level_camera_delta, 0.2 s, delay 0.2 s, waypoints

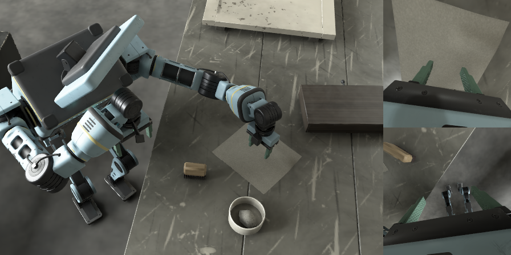R -179 1142 779, 0 100 0, -77 0 -63, 110. L 264 1294 858, 0 100 -1, 69 -1 -73, 66. Camera 1347, 1 80 59, 100 -1 0

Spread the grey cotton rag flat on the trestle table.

R500501499500500500500 L502511506501496502500
